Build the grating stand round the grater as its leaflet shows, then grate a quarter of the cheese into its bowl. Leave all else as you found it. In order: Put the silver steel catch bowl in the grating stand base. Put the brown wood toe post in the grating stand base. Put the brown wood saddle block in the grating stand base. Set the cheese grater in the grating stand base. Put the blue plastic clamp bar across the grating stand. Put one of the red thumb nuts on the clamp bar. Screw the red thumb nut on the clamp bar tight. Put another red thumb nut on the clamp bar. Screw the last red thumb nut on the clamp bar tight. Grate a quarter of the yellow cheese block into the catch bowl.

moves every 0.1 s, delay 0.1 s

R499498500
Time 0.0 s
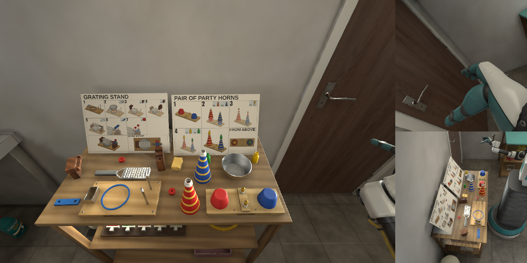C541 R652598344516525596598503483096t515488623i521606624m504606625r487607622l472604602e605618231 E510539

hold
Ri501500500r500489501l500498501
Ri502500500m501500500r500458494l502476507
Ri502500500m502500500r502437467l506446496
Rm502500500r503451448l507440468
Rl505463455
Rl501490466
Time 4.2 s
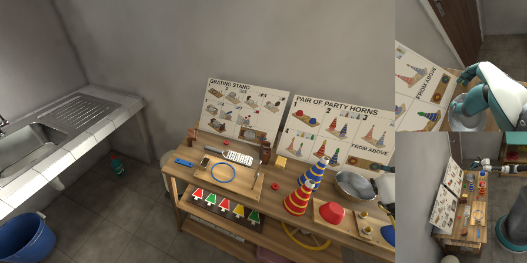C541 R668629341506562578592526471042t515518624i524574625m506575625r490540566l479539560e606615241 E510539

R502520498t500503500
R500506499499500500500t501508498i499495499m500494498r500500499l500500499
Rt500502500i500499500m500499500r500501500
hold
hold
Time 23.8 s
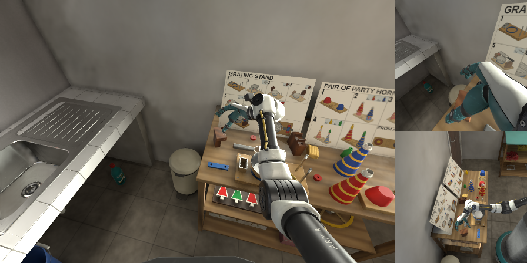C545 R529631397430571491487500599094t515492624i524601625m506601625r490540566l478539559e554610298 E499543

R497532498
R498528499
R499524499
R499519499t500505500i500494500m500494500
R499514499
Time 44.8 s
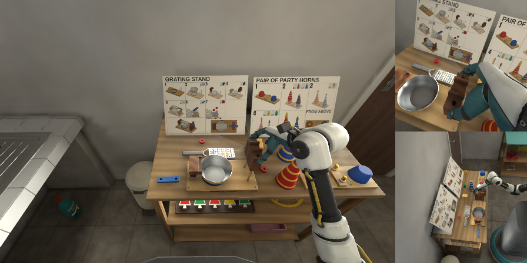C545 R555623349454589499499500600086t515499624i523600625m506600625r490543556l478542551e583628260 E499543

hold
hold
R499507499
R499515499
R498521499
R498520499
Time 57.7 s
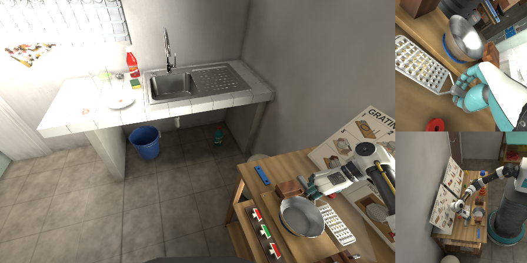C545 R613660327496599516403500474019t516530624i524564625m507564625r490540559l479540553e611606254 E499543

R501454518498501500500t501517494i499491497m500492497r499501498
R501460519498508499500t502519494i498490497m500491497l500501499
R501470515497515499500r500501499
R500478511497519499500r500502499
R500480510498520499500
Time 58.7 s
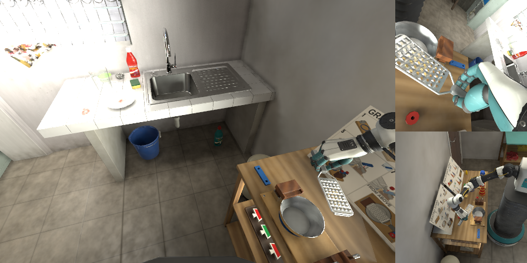C545 R614634340504599510402502518019t516531624i524564625m507564625r490543556l478542551e616597258 E499543

R499482510499520498500
R500482510499520498500
R500482510499520498500
R500482511499520498500
R500483511499520497500
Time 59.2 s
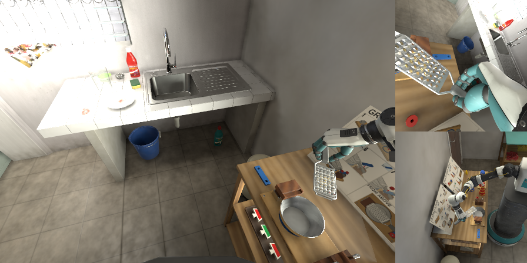C545 R615626345510599505414506551019t516531624i524564625m507564625r490543556l478542551e617595257 E499543

R499483511499520497500
R499483510499520497500
R500482510500520497500
R500482510500520497500
R500482511500520497500
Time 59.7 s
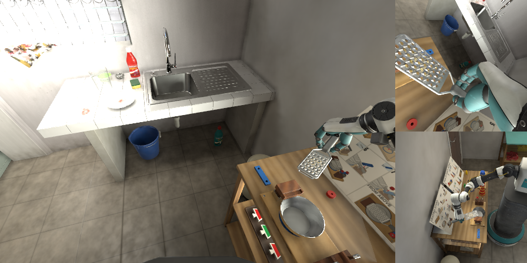C545 R616618350515599498437511577019t516531624i524564625m507564625r490543556l478542551e615596261 E499543

R499483511500520497500
R499483511500519497500
R499482511501519497500
R499482511501520497500
R498483511501520497500
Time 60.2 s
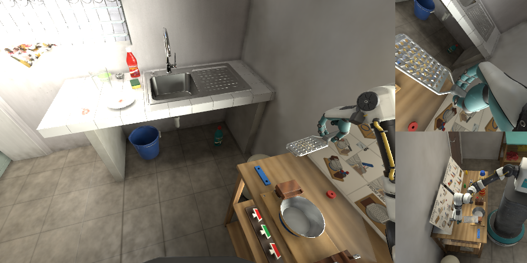C545 R617611356518598493466513593019t516531624i524564625m507564625r490543556l478542551e608601270 E499543

R496483511501520497500
R495484512501520498500
R493484512502520498500
R492485512502519497500
R491486512502520497500
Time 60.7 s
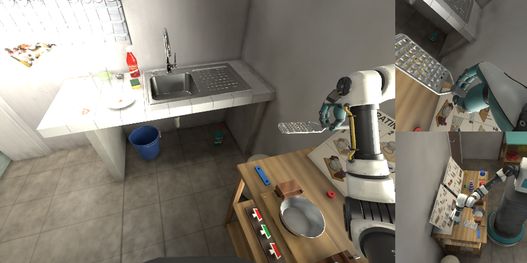C545 R615603362518598489501511599019t516531624i524564625m507564625r490543556l478542551e595604284 E499543

R489488512502520498500
R488490512502520498500
R486492512502519498500
R484493511502520498500
R483495510502520498500
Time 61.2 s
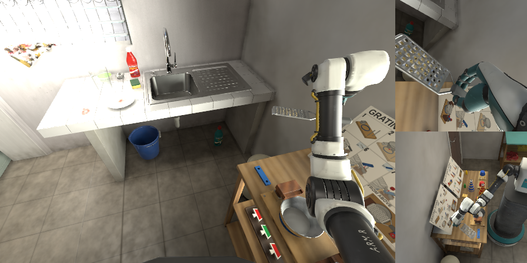C545 R611598368517598486535507593019t516531624i524564625m507564625r490543556l478542551e578602296 E499543

R482496509503520498500
R482498509503520499500
R482499508503520499500
R482500507502519499500
R481501506502520499500
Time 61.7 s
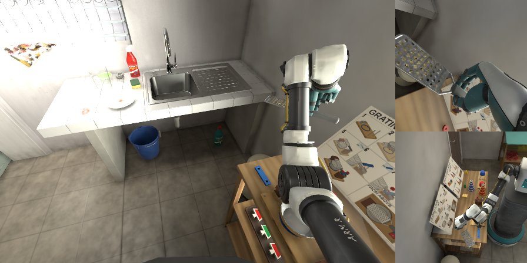C545 R602598373513598485565502576019t516531624i524564625m507564625r490543556l478542551e564600303 E499543

R481501505502520499500
R482503503502520500500
R482505500502520500500
R483507497501520500500
R484509494501519500500
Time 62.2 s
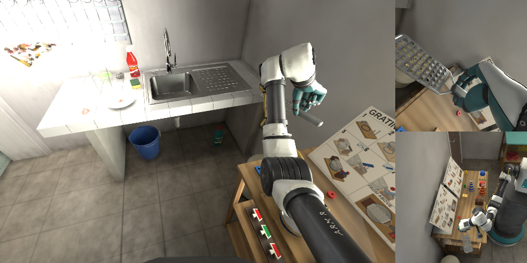C545 R594600376509598485587500549019t516531624i524564625m507564625r490543556l478542551e554597307 E499543

R485512490501516500500
R485515487501512500500
R490510489
R495503494500502500500
hold
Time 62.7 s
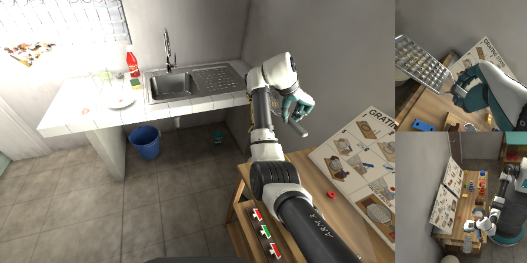C545 R587606372505599485596499527019t516531624i524564625m507564625r490543556l478542551e548600305 E499543

hold
hold
hold
hold
B494500500
B485499500
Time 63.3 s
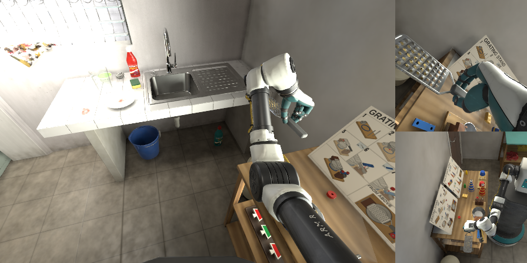C545 R587607371505599484596499527019t516531624i524564625m507564625r490543556l478542551e548600305 E499543

B474499500
B463498499
B453498498
B445498498
B438498498
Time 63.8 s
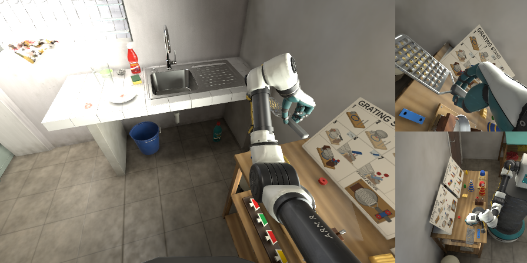C545 R587606370505599484596499527019t516531624i524564625m507564625r490543556l478542551e548601307 E499543

B433497498
B431497498
B429497498
B431497498
B433497498
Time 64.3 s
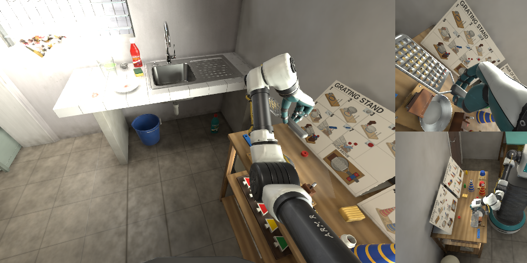C545 R587606371505599484596499527019t516531624i524564625m507564625r490543556l478542551e548600309 E499543

B438497498
B444498498
B452498498
B461498499
B471499499
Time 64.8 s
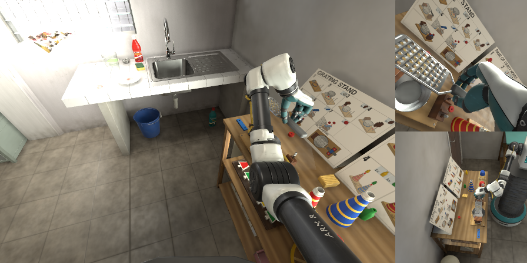C544 R587606372505599485596499527019t516531624i524564625m507564625r490543556l478542551e548600309 E499543

B482500499
B492500500
hold
hold
hold
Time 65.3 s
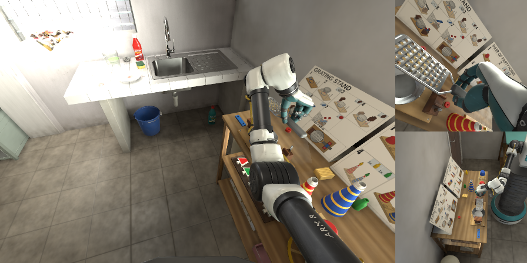C545 R587607372505599484596499527019t516531624i524564625m507564625r490543556l478542551e548600306 E499543

hold
hold
hold
hold
hold
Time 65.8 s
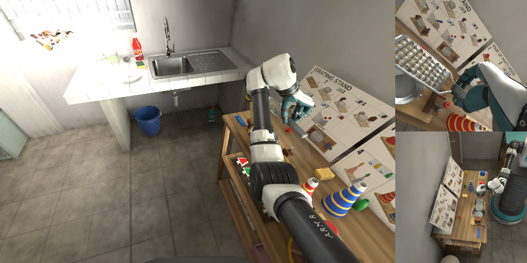C545 R587607371505599484596499527019t516531624i524564625m507564625r490543556l478542551e548600305 E499543

hold
hold
R500515498
R500534497
R500549497
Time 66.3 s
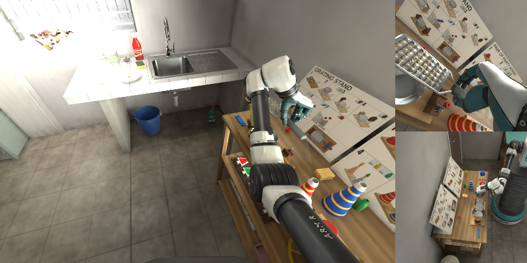C545 R587611371505599484596499527019t516531624i524564625m507564625r490543556l478542551e548601305 E499543

R500550498
R500546499
R499536499
R499519499
hold
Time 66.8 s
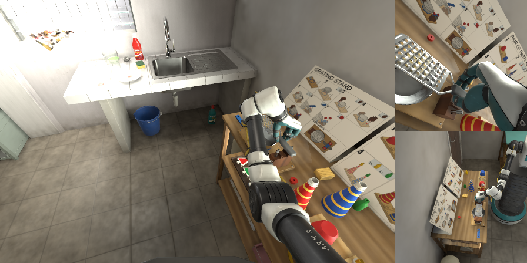C545 R587633371505599484596499527019t516531624i524564625m507564625r490543556l478542551e548611297 E499543

R499498499
hold
hold
R498502499501499498500
R497507499501498496500
R496508499501498497500
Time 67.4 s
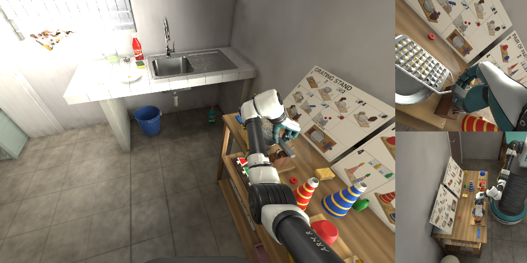C545 R587634371506599485596498527019t516531624i524564625m507564625r490543556l478542551e548612296 E499543

R498506499
R499504500
R499505499
R499503499501500500500
R499502498502500500500
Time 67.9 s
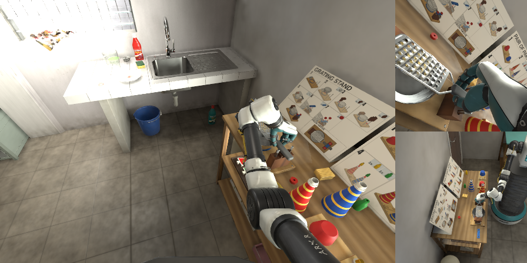C545 R587638371509599486596496529019t516531624i524564625m507564625r490543556l478542551e547614295 E499543

R499501498
R499501498502500501500
R499501499502500501500
R500501499
R499500499501500500500t501519494i499491498
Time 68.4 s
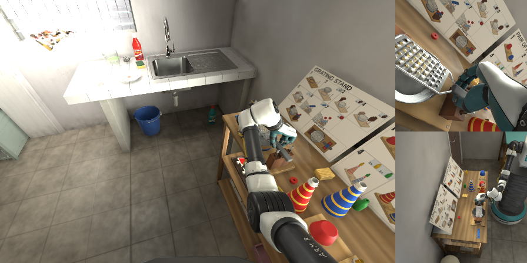C545 R587640371508599488596496529019t516531624i524564625m507564625r490543556l478542551e547616293 E499543

R499499498
hold
hold
hold
R499489500497501500500
R499481501494501500500
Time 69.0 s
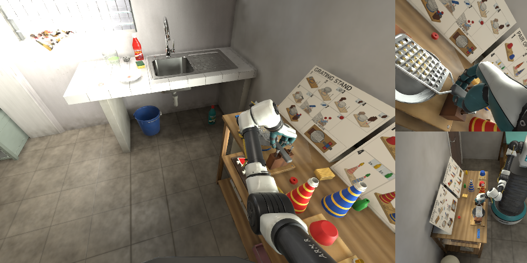C545 R587641371508599489596496529019t516531624i524565626m507565626r490543556l478542551e547617292 E499543

R498482501495501500500
hold
R499497499
hold
hold
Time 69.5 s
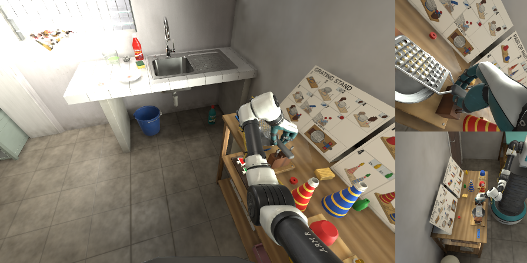C545 R587636371507598483596498528019t516531624i524565626m507565626r490543556l478542551e547613296 E499543

R498497499
R497496500500500499500
R497498500
R498501499
R499504499
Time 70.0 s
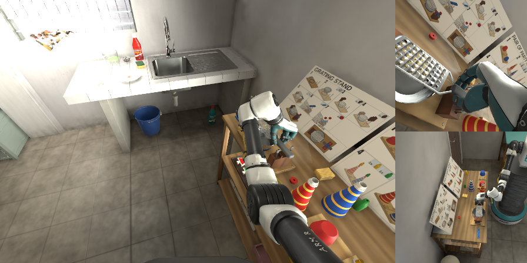C545 R586636371508598483596497528019t516531624i524565626m507565626r490543556l478542551e547612297 E499543

R499504499
R499503499501500500500
R499502498502500500500
R499501498
R499501498502500501500
